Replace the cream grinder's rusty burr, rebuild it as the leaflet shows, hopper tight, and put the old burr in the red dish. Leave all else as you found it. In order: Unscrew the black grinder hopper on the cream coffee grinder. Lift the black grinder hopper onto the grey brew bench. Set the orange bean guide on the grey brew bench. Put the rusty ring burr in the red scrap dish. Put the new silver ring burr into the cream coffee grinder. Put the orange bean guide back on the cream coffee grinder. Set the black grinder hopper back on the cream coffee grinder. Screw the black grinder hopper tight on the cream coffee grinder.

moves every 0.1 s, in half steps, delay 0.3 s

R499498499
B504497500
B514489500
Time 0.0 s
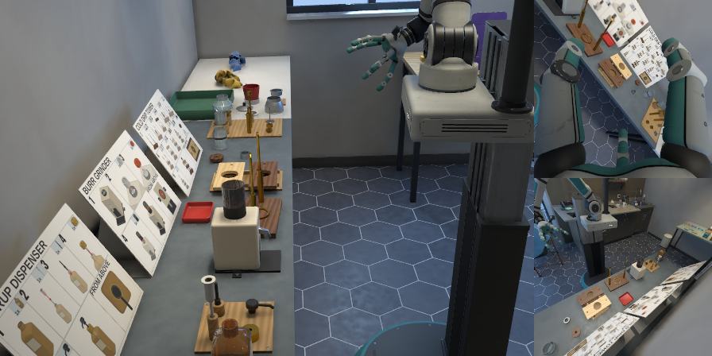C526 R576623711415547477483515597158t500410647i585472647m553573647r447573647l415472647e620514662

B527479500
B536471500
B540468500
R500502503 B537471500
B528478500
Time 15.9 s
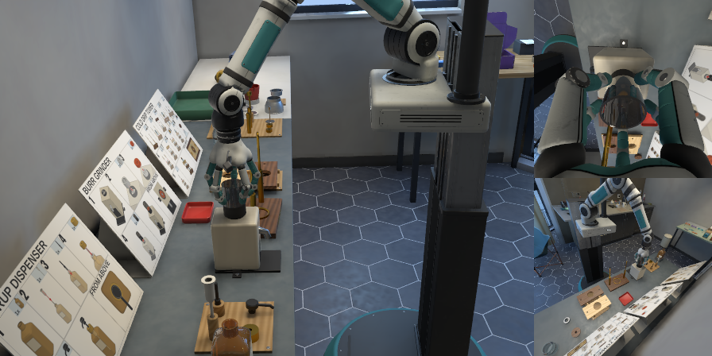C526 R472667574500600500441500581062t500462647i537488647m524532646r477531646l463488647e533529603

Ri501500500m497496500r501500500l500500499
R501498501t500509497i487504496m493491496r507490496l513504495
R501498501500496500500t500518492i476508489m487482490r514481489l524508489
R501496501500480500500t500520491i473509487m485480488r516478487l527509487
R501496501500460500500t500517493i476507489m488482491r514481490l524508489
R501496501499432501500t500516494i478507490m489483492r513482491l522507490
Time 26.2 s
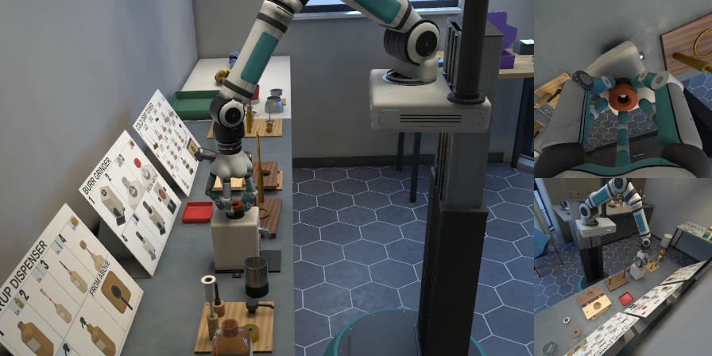C526 R471675574500600500599500512048t500469647i531490647m519526647r481526647l470490647e530533602

Rt500510494i487504492m492489492r509488492l513504492
R503498500t500514494i482506491m490486491r511484491l518506491
R504484502t500513494i483505492r510485492
R503470500
R496464487498498504500
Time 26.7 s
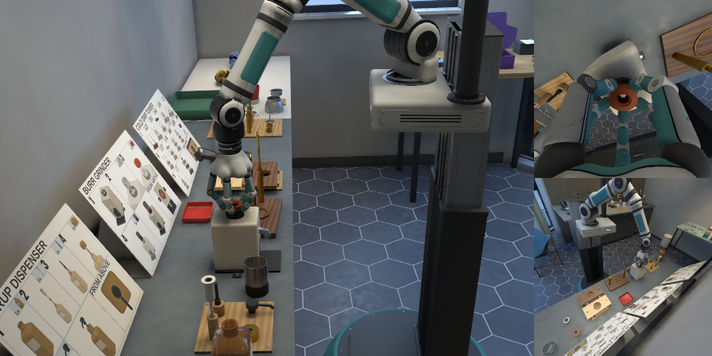C526 R471675574500600500599500512040t500473647i527491647m516523647r484523647l474491647e530533602

R488468468497498508500
R476482441486498526500
R466496417474498545500
R461512403468500551500
R457530399465504548500
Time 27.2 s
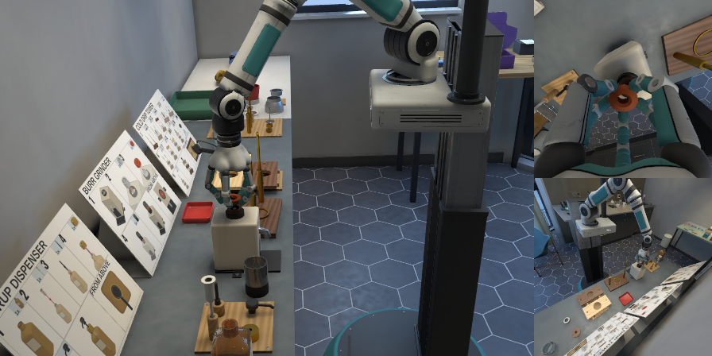C526 R470669570497600499599503513039t500474647i526492646m516523646r484523647l475491647e533530602

R452558411474508528500l516507491
R450582429488510505500
R460592458504514483500
R477588486513514467500
R486582505521514460500
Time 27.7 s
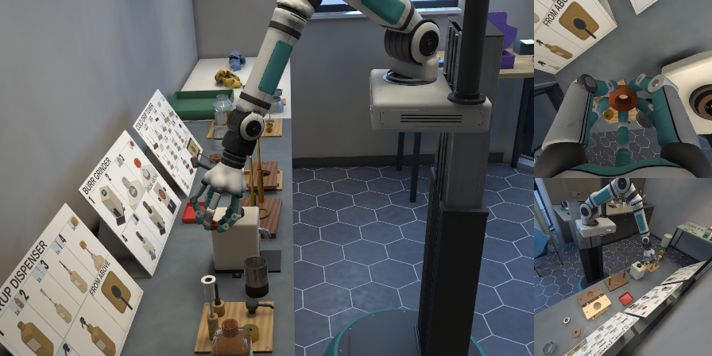C526 R458675545462589476591541505039t500474647i526492646m516523646r484523647l475491647e532536593

R494580514521512460500
R502580520520512463500
R506570519517510471500
R506556513511506485500
R504536507
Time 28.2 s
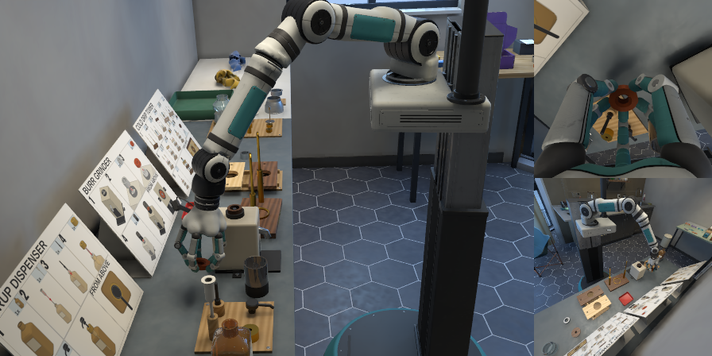C526 R451699541486599491599514497039t500474646i526492646m516523646r484523647l475492646e521565586

Ri483504492m491486492r509484491l516507492
hold
hold
hold
R501508501
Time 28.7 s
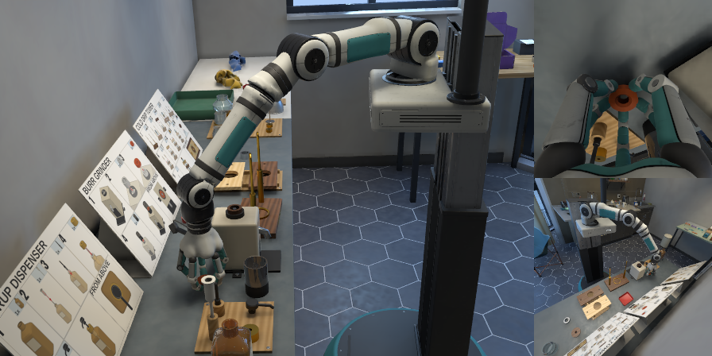C526 R452712544500600500600500492039t500474646i526492646m516523646r484523647l475492646e519583585

R501518501
R504520502
R503512500
hold
R501500501
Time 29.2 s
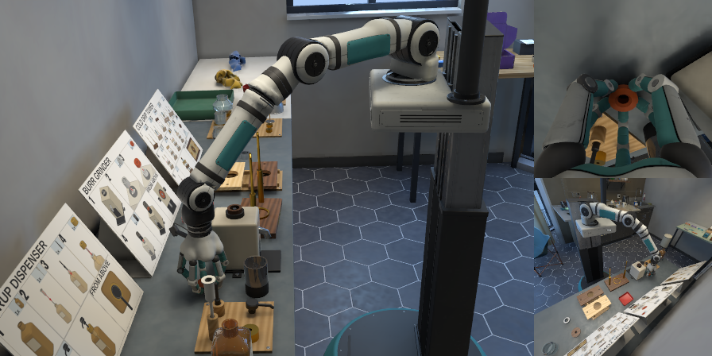C526 R452714544500600500600500492039t500474647i526491646m516522646r484523646l475492646e519586585

hold
hold
Rt500509496i487504495m493490495r506488495l512505495
Rt500503499i496501499m497496499r502496499l504502499
Rt500499500i501500500m501500500r500501500l500500499
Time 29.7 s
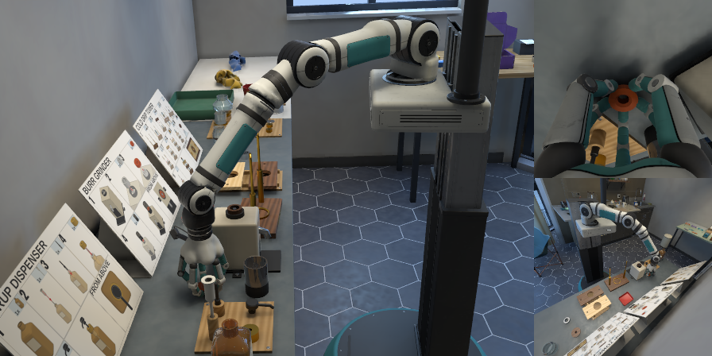C526 R452717544500600500600500492039t500474647i526491646m516522646r484523646l475492646e519588585

Rl500500499
Rm500500499r500500499l500500499
Rt500499500i501500500m500501500r499500500l499500500
Rt500497500i503499500m502502500r498502500l497499500
Rt500493500i506498500m504505500r496505500l493498500
Ri505498500l495498500
Ri502499500m501503500r498502500
R503492503t500499500l499500500
R503476503i501500500l499500500
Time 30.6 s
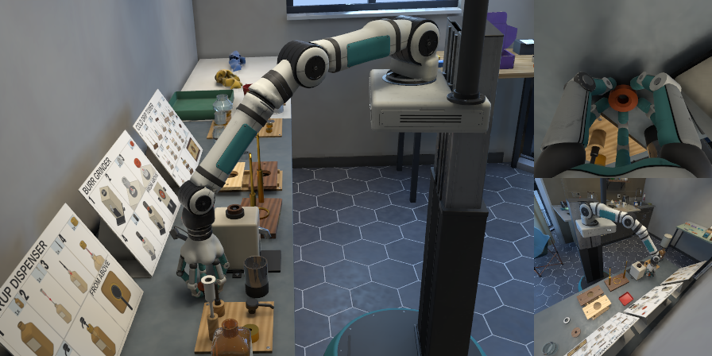C526 R452717544500600500600500492046t500470647i530491647m518525647r482526647l471490646e519588585

R503458497499500501500
R511432488492498510500m501500500
R515414478486496521500
R520416474480494532500
R525428474475494538500
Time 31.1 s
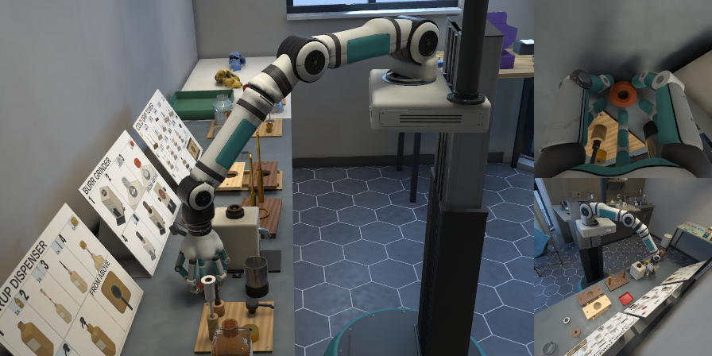C526 R452712544499600500600501492055t500465647i534489647m520529646r479529647l467489647e519583585

R528430480474494540500
R533422497474496537500
R537416520478498533500
R538416552489504518500
R537424577502508496500
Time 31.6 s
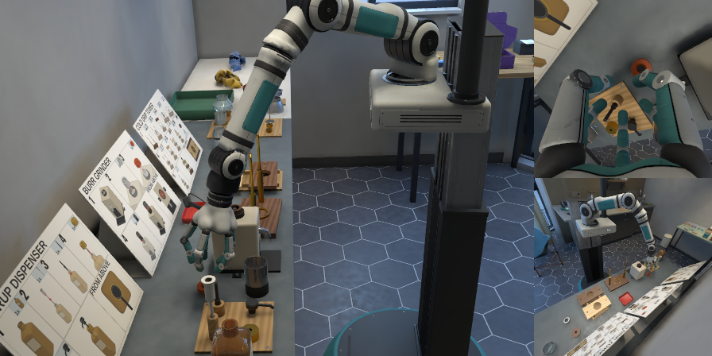C526 R456694537475595483597525495055t500465647i534489647m521529647r479528647l466489647e527553585

R531438591517512471500
R526454598528512453500
R523472600531514445500
R522490596530514446500
R519508577522512462500
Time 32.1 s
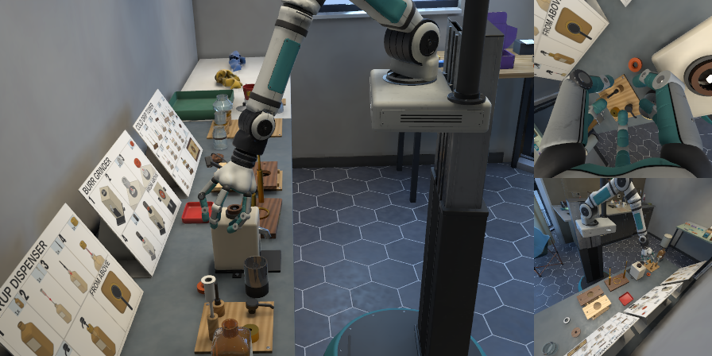C526 R465673548461589475592537489055t500465647i534489647m521529647r479528647l466489647e536530596

R514522555511510479500
R511532530
R505536512503502497500
R503524503
R501510501
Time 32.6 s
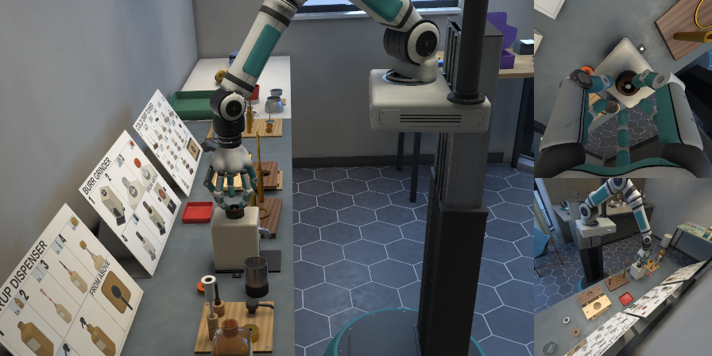C526 R471671573499600499598501482055t500465647i534489647m521529647r479528647l466489647e532530602

hold
hold
Rt500503500i498500500m499499500r501499500l501501500
Rt500506500i494502500m497496500r503496500l505502500
Rt500509500i491503500m495493500r505493500l508503500
Rt500510500i489503500m494492500r507491500l510503500
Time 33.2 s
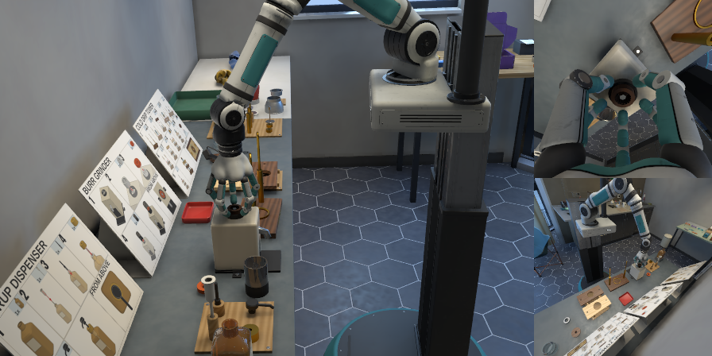C526 R472676574500600500598500481055t500465647i534489647m521529647r479528647l466489647e530534602

Rt500511500i489503500m493491500r507491500l511503500
Rt500509500i489504500m493491500r507490500l511503500
Rt500503499i497501499m499498499r502497499l502501499
Rt500507496i490503494m495493495r506492494l508503495
Rt500512492i484505489m490487490r510486489l515505490
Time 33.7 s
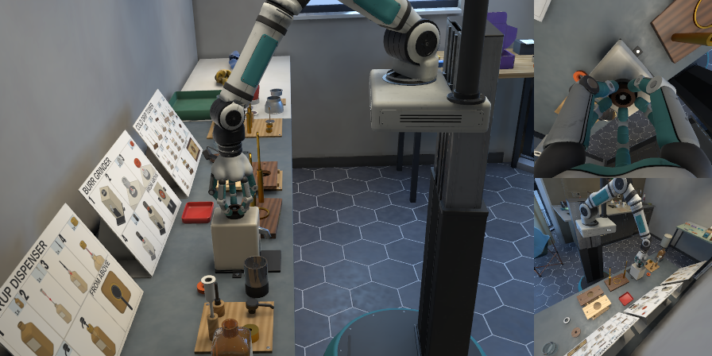C526 R472676574500600500598500481035t500476648i524492648m516521647r485521647l476492647e530534602

Rt500515492i480507488m488484489r513483488l518506489
R503496503r512483489l518505490
R503474503i482506490r511484490
R501454504l517505491
R489456515499504501500
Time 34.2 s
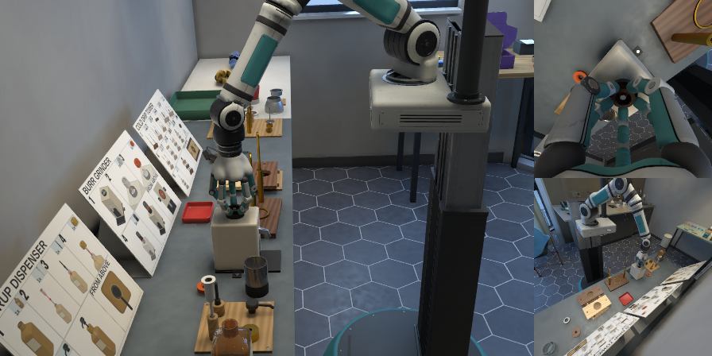C526 R472676574500600500598500481032t500477647i522492647m514520646r486520647l477493646e530534601

R474472534495508507500
R452492560490514522500
R438506580487520539500
R433518590483522550500
R434528591484522554500
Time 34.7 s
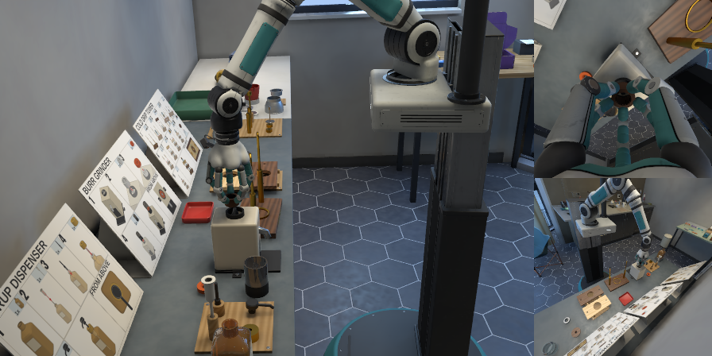C526 R469669577498600499598502478032t500477647i522492647m514520646r486520647l477493646e532529605

R443536589489520545500
R452540584494518529500
R458544591498518515500i483507490m490484490
R465552602500520503500
R470558607502520485500
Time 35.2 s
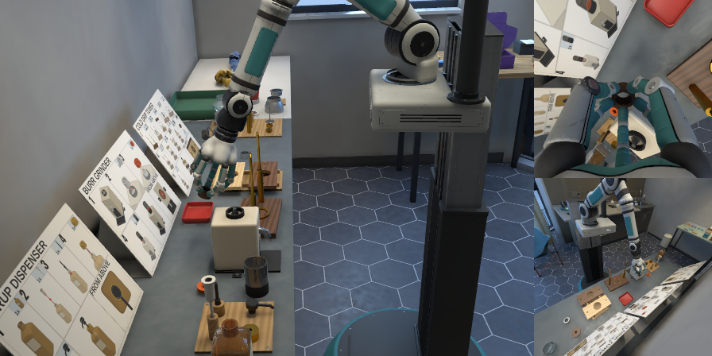C526 R450675599458590490584535458032t500477647i522492647m514520646r486520647l477493646e527530617

R470560610503520465500
R472558609501520456500
R475556603501520459500
R480550580500514470500
R490542546499508484500
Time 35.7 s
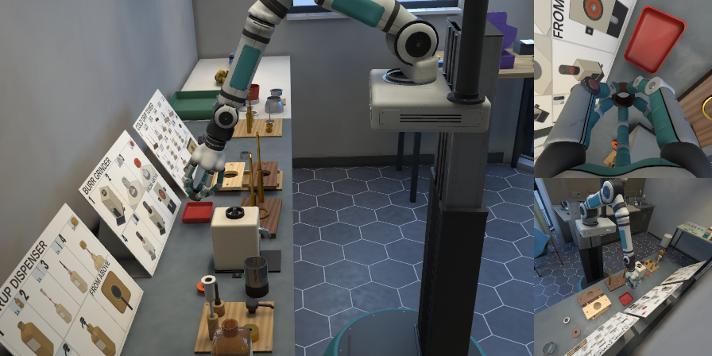C526 R440690625464593498578529445032t500477647i522493646m515520646r486520647l477493646e516544629

R499530520500504494500
R501514507
R500502503
hold
hold
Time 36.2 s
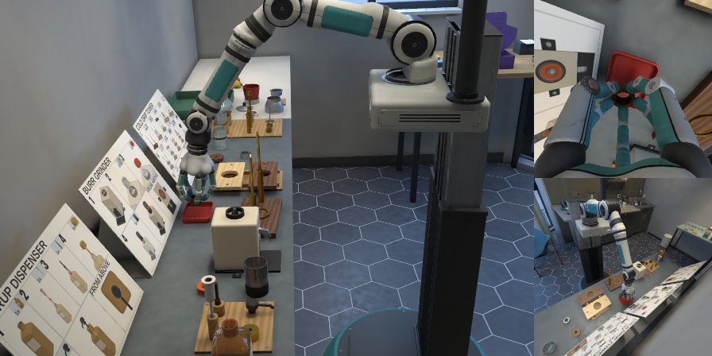C526 R436702642486599500576511436032t500477647i522493646m515520646r486520647l477493646e509562638

R501508501
R501518501
R503522503
R503522503
R501522501
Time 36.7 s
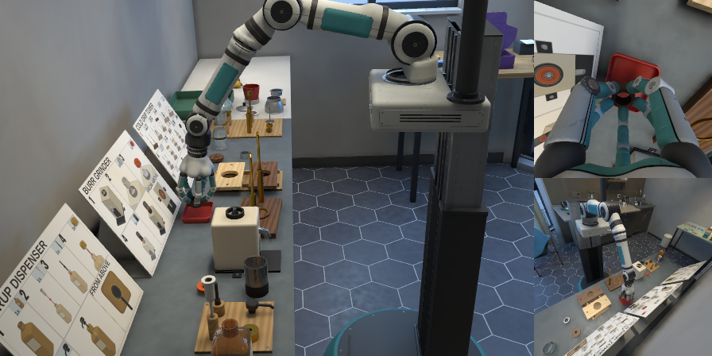C526 R435705643486599501576511436032t500477647i522493646m515520646r486520647l477493646e509563638

R501518501
R501514501
R500506503i483508491m490484491r511483490l517504491
R503502503
hold
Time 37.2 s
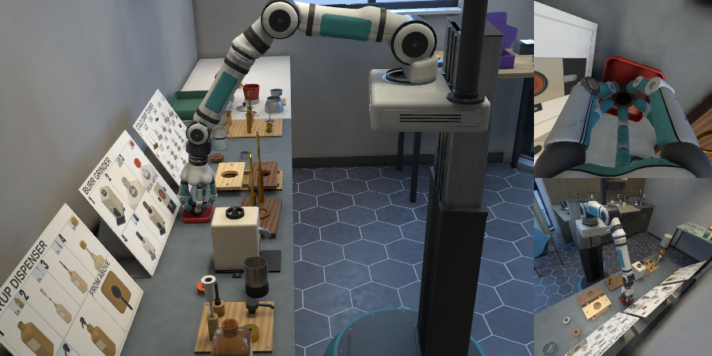C526 R435711643486599501576511436032t500477647i522493646m515520646r486520647l477493646e507569638

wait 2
Rt500511495i487506494m492488494r509487493l513504494
Rt500504498i495502498m497496498r503496498l505501498
Rt500499500i500500499m500500499r499500500l499500500
Ri501500500m500500499
Rt500499500m501500500r500500499
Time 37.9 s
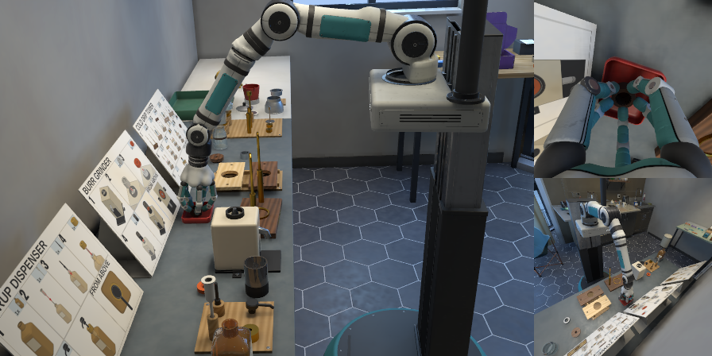C526 R435712643486599501576511436032t500477647i523493647m515520647r486520647l477493646e507570638

Ri501500500m501500500r500500499l500500499
Rt500497500i503499500m502502500r499502500l498499500
Rt500493499i506498499m504506500r496506500l493498500
Rm503505500r497505500l494498500
Rm501502500r498503500l497499500
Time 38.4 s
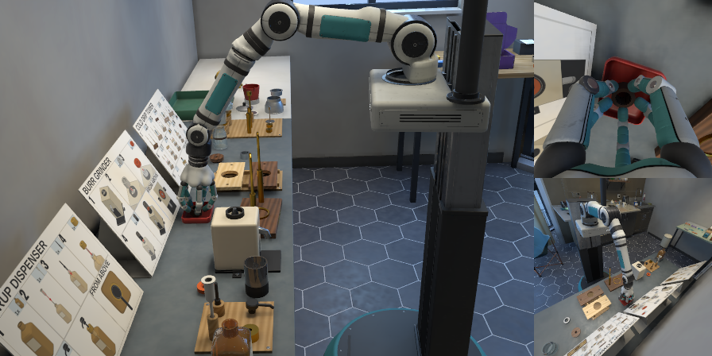C526 R435712643486599501576511436037t500475647i525492647m516522647r484521647l475492646e507570638

R503490500t500499500
R503472500t500496500i504499500m502502500r498503500l497499500
R504458510501502501500
R510456529501506504500l497499500
R520464555501510510500
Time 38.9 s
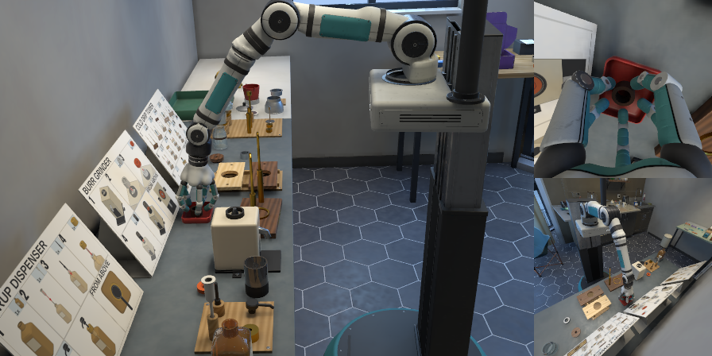C526 R435711643486599501576511436048t500468646i530490646m519526647r481526647l470490646e507569638

R529468587502514523500
R534474598504518531500
R532480584507516532500
R525488564507512529500
R522492558506512527500
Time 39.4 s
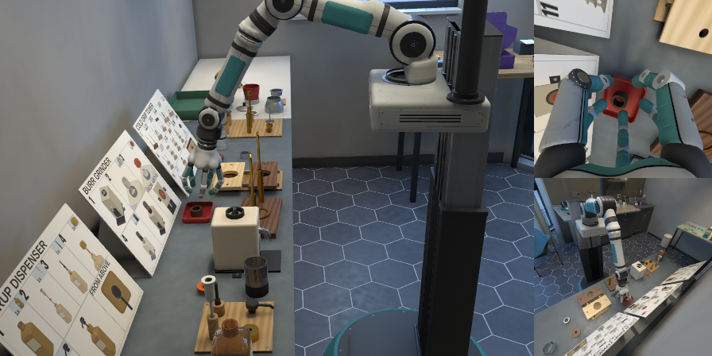C526 R438702654478597503570518431055t500464646i533489646m521528647r479529647l467489647e511558644

R523490568507514526500
R532488592508518527500
R538490614510522526500
R542494624506524516500
R542496624503524506500
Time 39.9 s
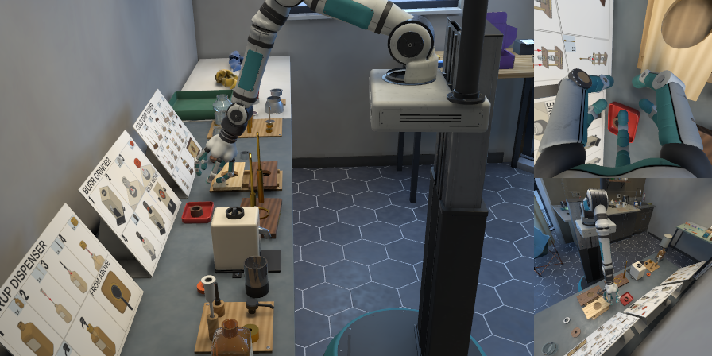C526 R445698676452586514550541424055t500464646i534489646m521528647r479529647l467489647e516551654

R539498624500524500500
R537504622496522490500
R535506619487522477500
R532508616478522463500
R529508601474518462500
